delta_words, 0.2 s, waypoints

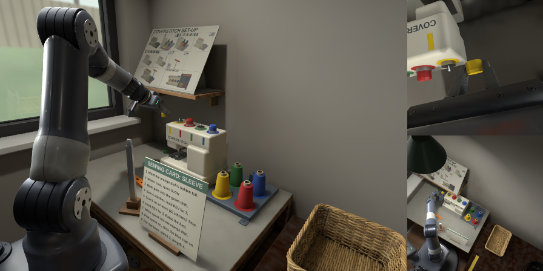R -164 248 982, 51 62 60, -78 4 63, 29. Base. Camera 520, 1 33 94, 100 -4 0

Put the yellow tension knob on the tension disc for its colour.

R right 41 up 13 near 13 tipaway 1 cw 1 close 7 B500500500
